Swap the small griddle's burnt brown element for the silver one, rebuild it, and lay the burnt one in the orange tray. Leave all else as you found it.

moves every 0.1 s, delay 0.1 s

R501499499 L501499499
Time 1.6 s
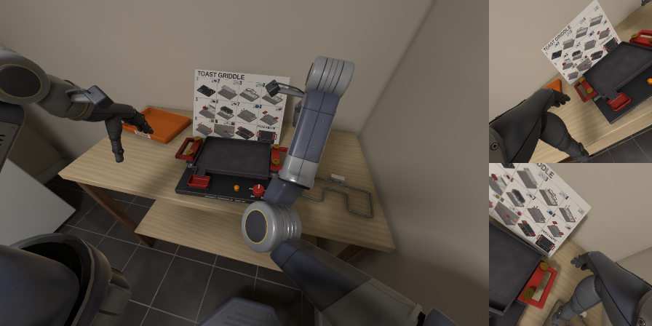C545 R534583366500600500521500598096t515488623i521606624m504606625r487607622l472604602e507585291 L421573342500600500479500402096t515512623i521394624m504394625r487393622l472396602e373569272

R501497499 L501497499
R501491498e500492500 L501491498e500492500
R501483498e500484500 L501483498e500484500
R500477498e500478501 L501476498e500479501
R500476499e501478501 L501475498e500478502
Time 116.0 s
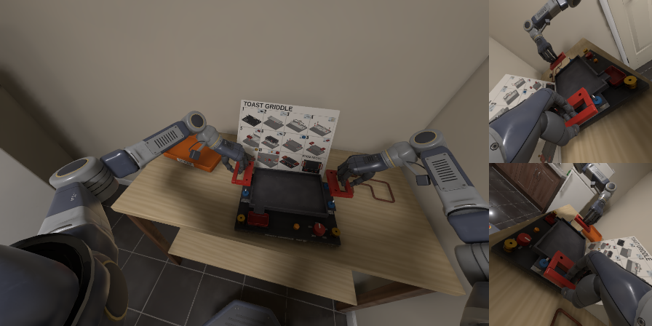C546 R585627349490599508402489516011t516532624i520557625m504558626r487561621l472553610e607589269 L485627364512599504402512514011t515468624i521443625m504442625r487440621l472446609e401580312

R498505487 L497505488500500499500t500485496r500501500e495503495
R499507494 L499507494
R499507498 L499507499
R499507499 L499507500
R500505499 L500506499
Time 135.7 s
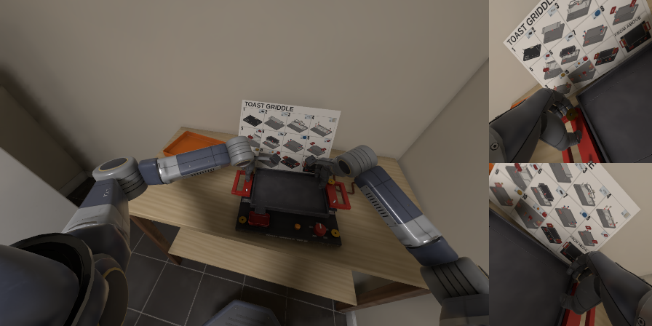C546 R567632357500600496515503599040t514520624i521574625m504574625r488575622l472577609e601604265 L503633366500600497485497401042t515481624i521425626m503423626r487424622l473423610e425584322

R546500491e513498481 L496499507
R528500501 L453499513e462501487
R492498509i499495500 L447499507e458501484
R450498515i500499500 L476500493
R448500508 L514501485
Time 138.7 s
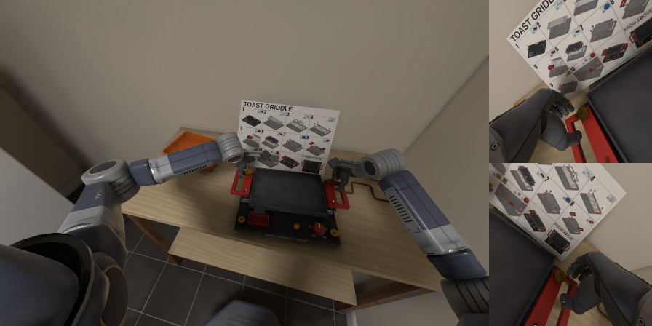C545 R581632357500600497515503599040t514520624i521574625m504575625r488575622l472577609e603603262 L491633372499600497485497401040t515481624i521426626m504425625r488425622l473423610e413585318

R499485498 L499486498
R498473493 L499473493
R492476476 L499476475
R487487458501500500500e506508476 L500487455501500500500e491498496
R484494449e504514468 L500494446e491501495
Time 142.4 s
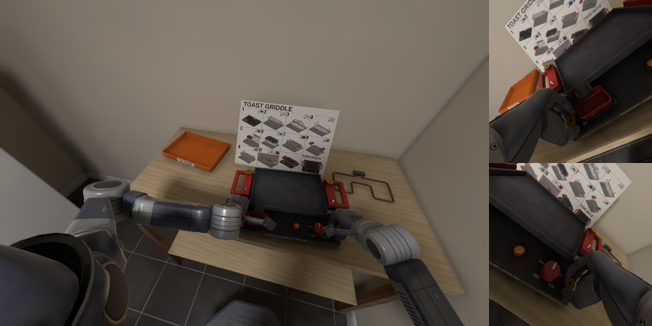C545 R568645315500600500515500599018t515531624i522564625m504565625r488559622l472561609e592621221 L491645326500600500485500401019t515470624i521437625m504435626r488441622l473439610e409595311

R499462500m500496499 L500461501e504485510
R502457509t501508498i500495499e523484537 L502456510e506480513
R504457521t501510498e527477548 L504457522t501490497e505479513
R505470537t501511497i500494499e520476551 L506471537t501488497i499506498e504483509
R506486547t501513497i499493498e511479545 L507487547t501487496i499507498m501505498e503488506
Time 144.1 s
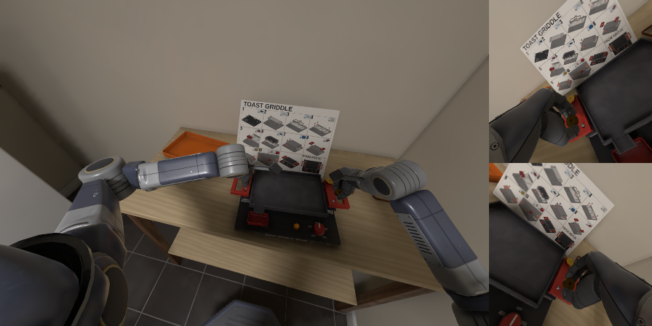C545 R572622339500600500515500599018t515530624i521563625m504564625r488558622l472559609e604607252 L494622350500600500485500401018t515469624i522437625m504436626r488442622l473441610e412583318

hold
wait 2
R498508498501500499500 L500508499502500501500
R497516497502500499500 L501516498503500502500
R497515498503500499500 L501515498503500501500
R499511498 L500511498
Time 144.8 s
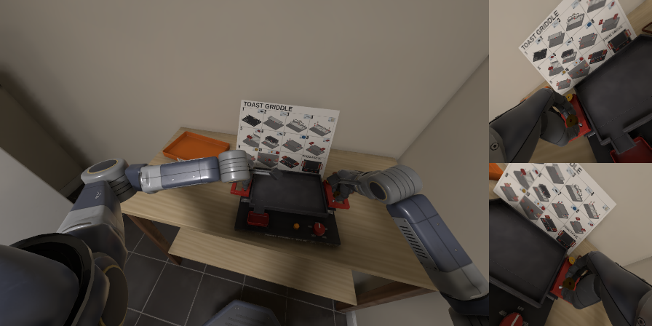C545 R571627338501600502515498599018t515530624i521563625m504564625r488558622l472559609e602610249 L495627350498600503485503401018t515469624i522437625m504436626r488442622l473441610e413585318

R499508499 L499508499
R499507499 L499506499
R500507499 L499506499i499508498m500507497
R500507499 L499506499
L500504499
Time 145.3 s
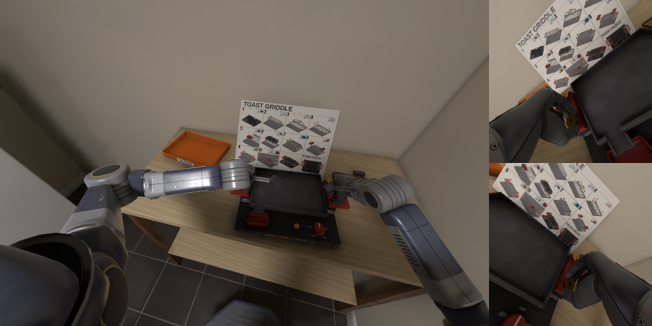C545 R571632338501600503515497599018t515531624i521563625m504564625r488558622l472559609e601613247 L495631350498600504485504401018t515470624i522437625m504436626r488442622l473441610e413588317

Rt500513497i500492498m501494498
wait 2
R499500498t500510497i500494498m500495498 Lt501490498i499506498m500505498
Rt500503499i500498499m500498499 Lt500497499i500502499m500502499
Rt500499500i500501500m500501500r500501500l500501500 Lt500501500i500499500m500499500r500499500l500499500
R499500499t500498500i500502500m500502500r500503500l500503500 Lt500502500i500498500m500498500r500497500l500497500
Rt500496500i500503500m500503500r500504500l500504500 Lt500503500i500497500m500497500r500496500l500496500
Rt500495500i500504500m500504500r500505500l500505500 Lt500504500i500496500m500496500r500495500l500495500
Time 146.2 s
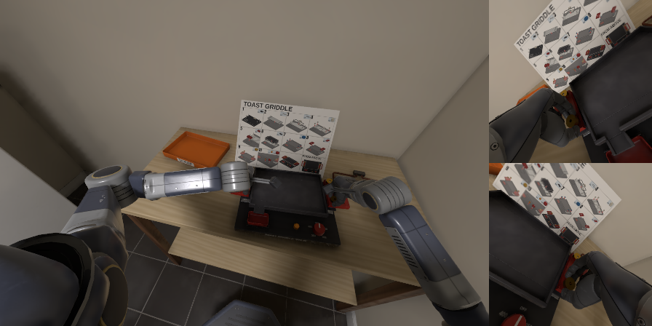C545 R571632338501600503515497599021t515529624i521565626m504566626r488558622l472560609e600613247 L495632350498600504485504401021t515471624i521435626m504434626r488441622l473440610e413588317

Rt500490500i500509500m500509500r500511500l501513500 Lt500508500i500490500m500492500r500488500l500489500
Rt500492500m500507500r500512500l500512500 Lt500507500i500492500r500488500l500489500
Rr500511500l500511500 L499499500r500490500l500489500
hold
hold
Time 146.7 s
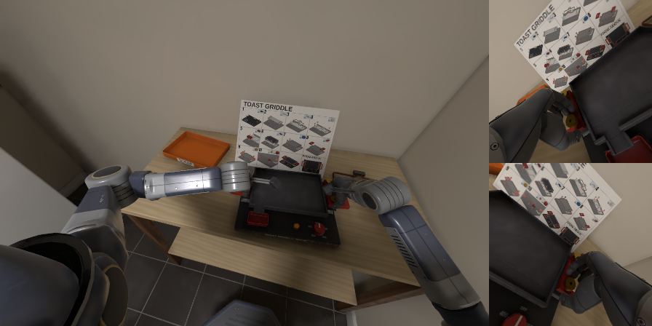C545 R571632338501600503515497599040t515520624i522574625m504575626r488572622l472575609e600613247 L495632350498600504485504401038t515479624i521426626m504426626r488427622l473426610e413588317

Rm500499500
R496499500 L497499499
R480497503497500501500e500492521 L486498502496500500500e487494495
R465495505494500502500e498489534 L477496503493500499500e479493490
R477497496495500501500 L486498495495500499500e489498494
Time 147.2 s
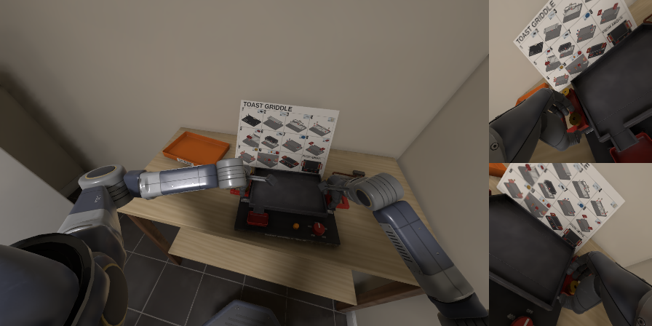C545 R565632339500600500515500599041t515519624i522574625m504574626r488575622l472577609e600612250 L491632351498600500485500401040t515480624i521426625m504426626r488425622l473423610e410587316

R503501486 L506501485498500499500e506503502
R533501484 L532501483e530503515
R549500488 L548500487e546500522
R540501496m500499499r500496499 L540500496i500505499e537500516
R516500505i499497500m500497499 L516499505i500501500m501504499
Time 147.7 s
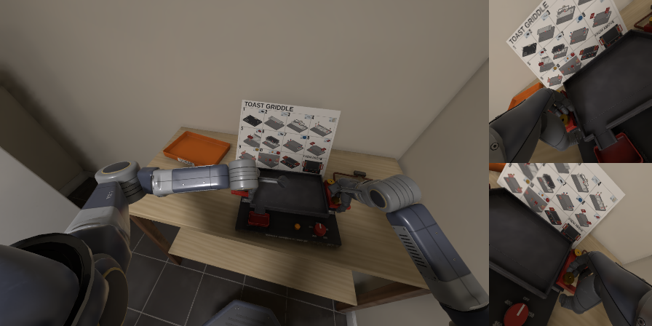C546 R575632335500600497515503599043t515519624i522578626m504576626r488576622l472577609e603611246 L502632346500600497485497401041t515480624i521425626m504424626r487422622l473423610e418587319

R473499512 L472499512
R442499513 L441499513e446499475
R456499501 L457500501
R495499488 L495500488
R534500484e508501474 L534500483
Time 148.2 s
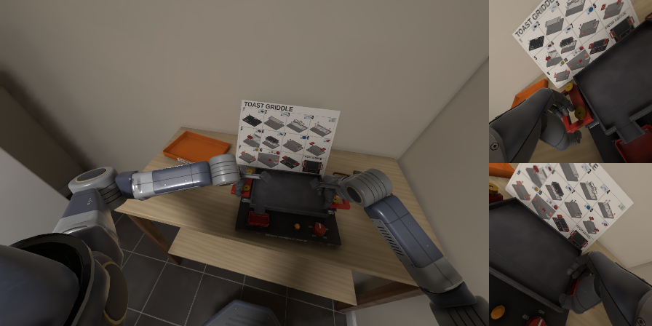C546 R563632337500600497515503599041t515519624i521574626m504574625r488574621l472577609e601611254 L490632349500600497485497401040t515480624i521425626m504426625r488425622l473423610e409587313

R551501488e511498471 L552499487
R542501496r499496500 L542499496i501505499
R516500505 L515499505
R471498512 L471499512e474497490
R441498513 L441499513i500499500e448497476
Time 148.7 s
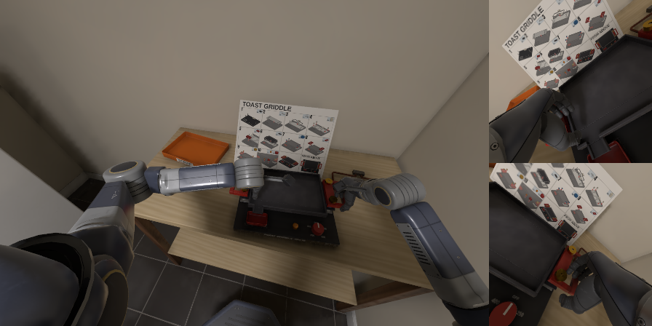C545 R575632337499600497515503599041t515519624i521574626m504574625r488575622l472577609e601611246 L502632348499600497485497401039t515480624i521426625m504426625r488425622l473423610e419588321

R457499501 L457500501
R496499488 L496500487
R534500483 L535499483
R552501487e510499471 L552499488m500499500e548500523
R542501497r499495499e509495485 L542500496i500505500
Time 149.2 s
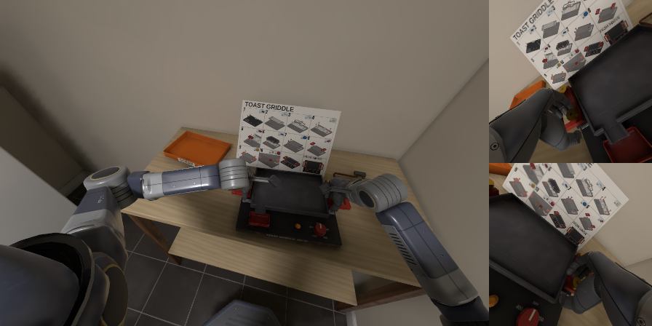C545 R571632335500600497514503599043t515519624i521574626m505579626r488577622l472577609e602612249 L498632346500600497486497401043t515480624i521423625m503422626r488425622l473423610e413589316

R516500505r500499500 L515500504m500503499
R471499512 L471499512m500501500
R441499513 L441499513e448499476
R456498501 L457500501
R496499488 L496500488
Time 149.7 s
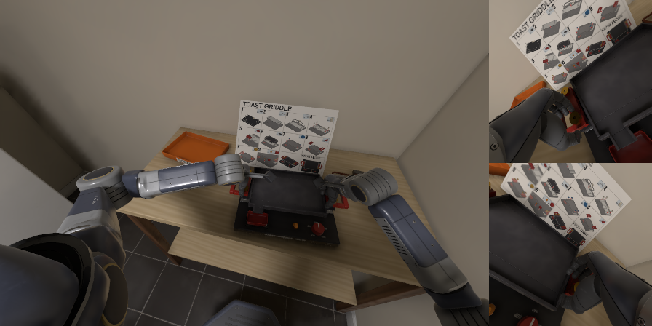C545 R562632339500600497514503599041t515519624i521574626m504574625r488575622l472577609e600611254 L489632350499600497485497401040t515480624i521426625m504426625r488425622l473423610e410587315

R535500484e508500473 L534499484
R552501487e511497470 L552499488
R542501496 L542500495
R516500505 L515499504
R471498512 L471498512e474497490
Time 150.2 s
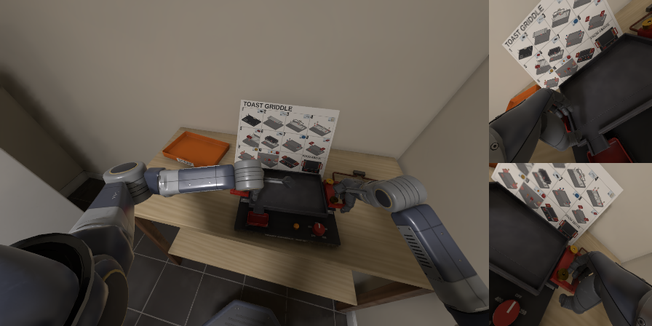C545 R576632335499600497515503599041t515519624i521575626m504575625r488575622l472577609e602611245 L503632346499600497485497401040t515480624i521426625m504425625r488425622l473423610e420588320

R441499513 L441500513e448497476
R456499501 L457500501
R495499488 L496500487
R535500484 L535499484
R552501488e510498470 L552499488e548500523
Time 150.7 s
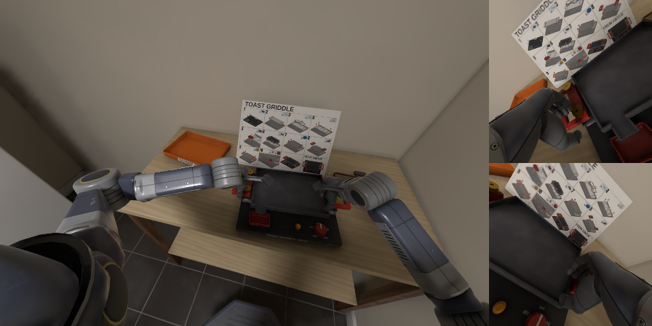C545 R565632336500600497514503599041t515519624i521574626m504574625r488577622l472577609e602611252 L492632347500600497485497401041t515480624i520424626m504425625r488425622l473423610e410588314

R542501497r499495499 L542500495
R521500504r500499500 L515500504
R504498504 L471499512
R498498502 L440499515e447498476
L453500509
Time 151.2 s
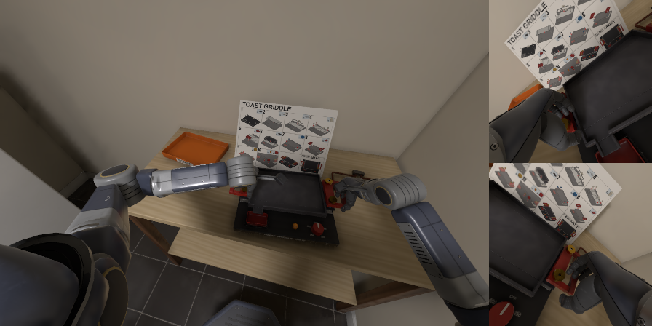C545 R577632337499600497515503599041t515519624i521574626m504574625r488575622l472577609e603610246 L491632350499600497485497401040t515480624i521426625m504425625r488425622l473423610e409588315

L483500502
hold
hold
hold
hold
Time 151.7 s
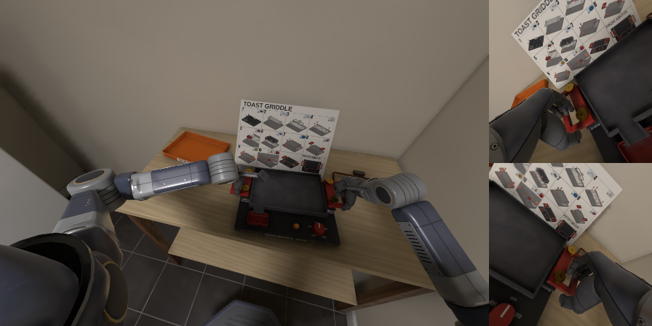C545 R578632337500600497515503599041t515519624i521574626m504574625r488575622l472577609e603610246 L488632351499600497485497401040t515480624i521426625m504425625r488425622l473423610e405588313

L498499499
R498499498 L498499500
L499499500
R500500499
hold
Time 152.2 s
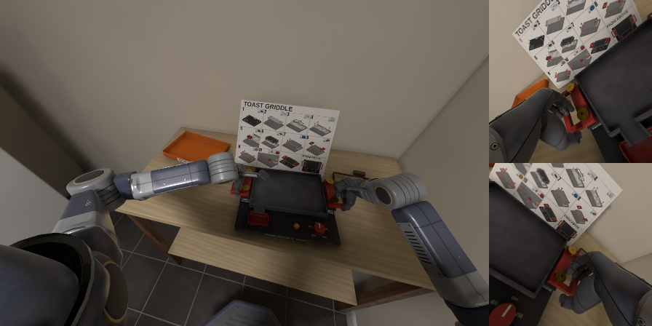C545 R578632337500600497515503599041t515519624i521574626m504574625r488575622l472577609e603610246 L487632351500600497485497401040t515480624i521426625m504425625r488425622l473423610e406588313

hold
R466499506 L505499491
R439500510e488499538 L514499483
R457500501 L532500484
R497499488 L546501488e546502521
R532500483 L539500495e536498516
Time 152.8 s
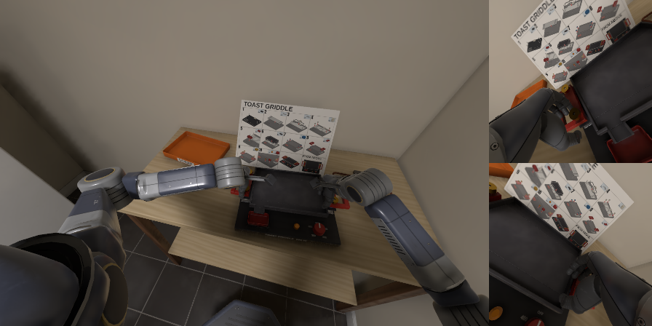C546 R563632338500600497515503599041t515519624i521574626m504574625r488575622l472577609e602611252 L498632346500600497485497401042t515480624i520424626m504423626r488425622l473423610e419589318

R549500487 L516499504
R539500496r499496499 L473499512500500500500
R514499506i499496499 L443499512e447499476
R470499513i499497499 L459500500
R442499513e489498538 L495500488
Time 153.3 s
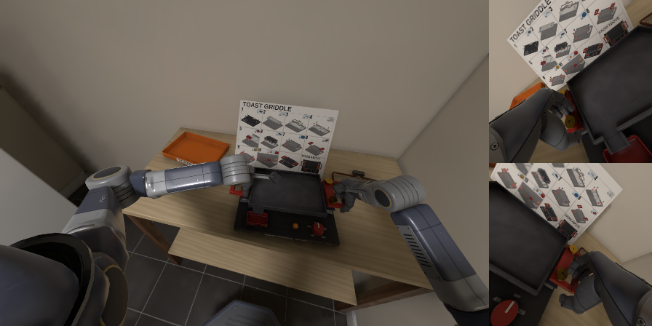C545 R575632337499600497515503599041t515519624i521574625m504574625r487574621l472577609e602611250 L489632351499600497486497401040t515480624i521426625m504425625r488425622l473423610e406588314

R462500501e493499520 L530500486
R500500488i500501500 L549500489
R534500483 L542500495
R549500487 L516499503
R538500496 L473499511e473497490
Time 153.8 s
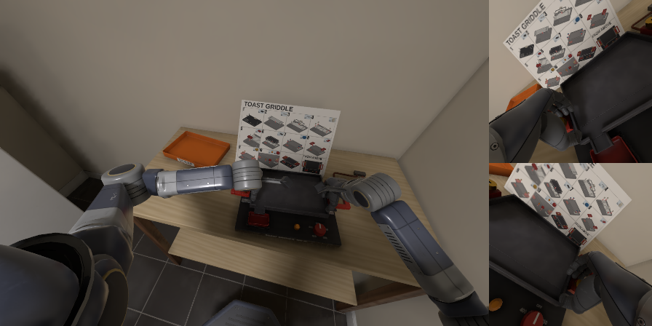C546 R567632335500600497514503599041t515519624i521574625m504576626r488578622l472577609e601611248 L503633346499600496485496401040t515480624i521426625m504425625r488424622l473423610e421589319

R512499505i499496500 L443499512e447497476
R470498513i500497500e498495525 L459500501
R442499514i500499500e491497539 L495501488
R462501501 L531500486
R500501487 L549500489e546501522
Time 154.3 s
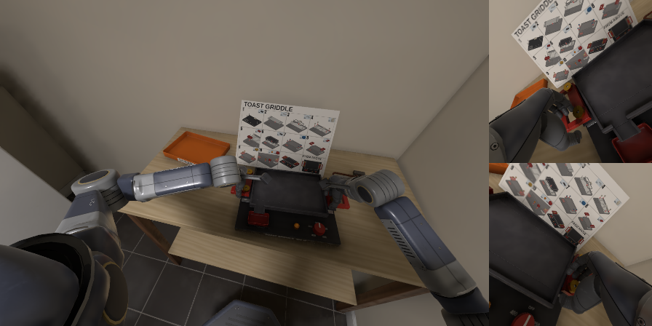C545 R562632339500600497514503599040t515519624i521574625m504574625r487575621l472577609e601610255 L492632348499600497486497401041t515480624i520424626m504425625r488425622l473423610e413589316

R534500483 L541500494
R549499487 L516499503
R538499496 L473498511
R513499505 L443499512e448499476
R470499513i500497500e498495525 L459500500e464499482
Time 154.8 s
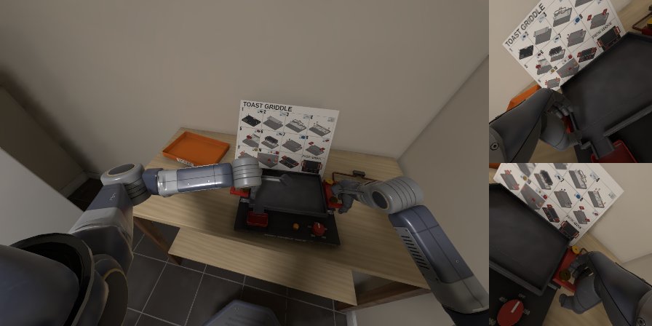C545 R575633335499600497515503599042t515519624i521576625m504575625r487575621l472577609e602611245 L498632349499600497485497401040t515480624i521426625m504425625r488425622l473423610e415589318

R443499513i500499500e491496538 L496500488e498501498
R462500501 L531500486e530502515
R500501488i500501500 L549500489e546501522
R534500483 L542500495e538500517
R549499486 L516499503e514499506
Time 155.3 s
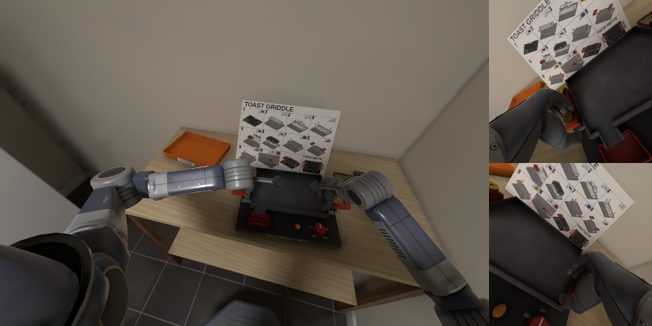C546 R565633336500600497514503599041t515519624i521574625m504574625r488577622l472577609e602611248 L502633346499600497485497401040t515480624i521426625m504425625r488423622l473423610e422589319

R539499496 L473498511e474499489
R514499506i499496500 L444499512e448500475
R470499513i499497500 L459500500e464501481
R442499513i500499500 L495500488e497502498
R461500501 L531500486e530501516
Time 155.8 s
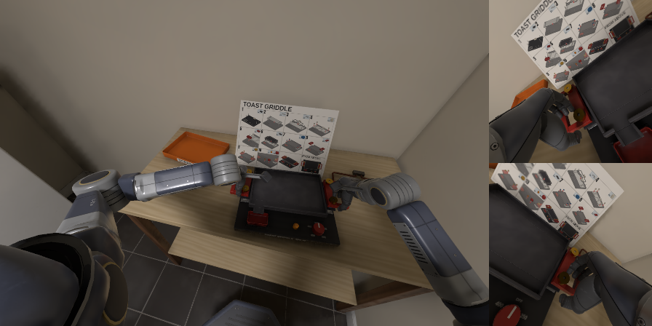C545 R572632338499600497515503599041t515519624i521574625m504574625r487575621l472577609e603610249 L489632350499600497485497401040t515480624i521426625m504425625r488425622l473423610e407589314

R500500488 L549500489e547500522
R534500483 L542500495
R549500486 L517499503
R538499496 L473498511
R521499505m500496499 L442499513e446500475
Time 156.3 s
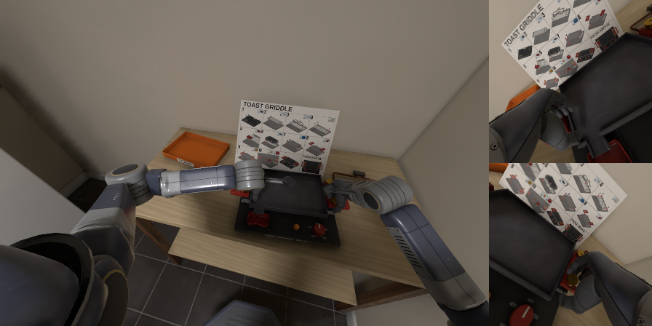C545 R571633334499600497514503599044t515519624i523578626m504578626r487575621l472577609e602611245 L503633347499600497485496401040t515480624i521426625m504425625r488425622l473423610e421589320

R504499506i499496500m500499500 L454500508e459497480
Ri500499500 L482500503e486497493
hold
Ri500501500
hold
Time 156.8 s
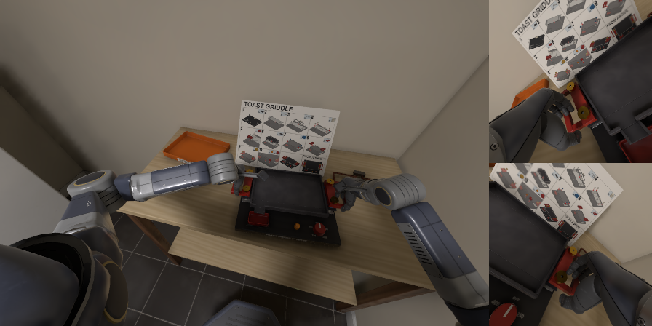C545 R578632336500600497515503599040t515519624i521574625m504574625r487575621l472577609e604610245 L488633351500600497485497401040t515480624i521426625m504425625r488425622l473423610e406589312

R499499499
R499494499 L499494499
R499485499e506490507 L499485499
R499480499 L500480499
R500479499 L500480499
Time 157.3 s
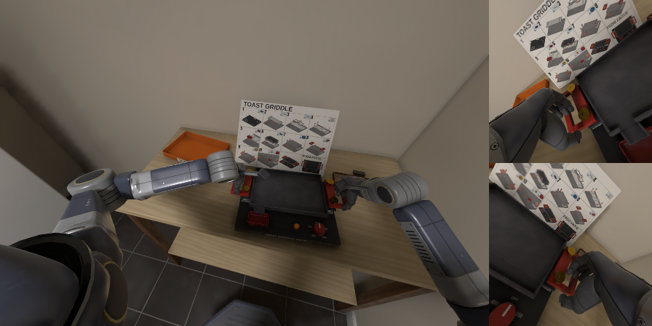C545 R578630336500600497515503599041t515519624i521574625m504574625r487575621l472577609e605608246 L488630351499600497485497401040t515480624i521426625m504425625r488425622l473423610e406587313

R500485499 L500485499
R499492499 L499492499
R499498499
hold
hold
